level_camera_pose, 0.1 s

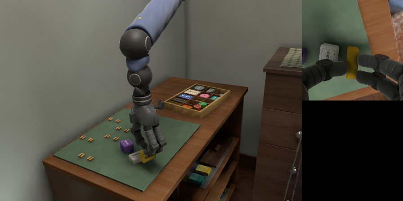R -46 522 771, 2 100 -2, 59 -3 -81, 13, tips 0 -19 159, 15 16 160, -15 17 160. Camera 597, -3 40 91, 100 7 0
R488630443502600498559497419013t500500500i500500500m500500500

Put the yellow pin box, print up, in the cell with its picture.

R492628453512598484558480421000t500505497i500496499m500497498
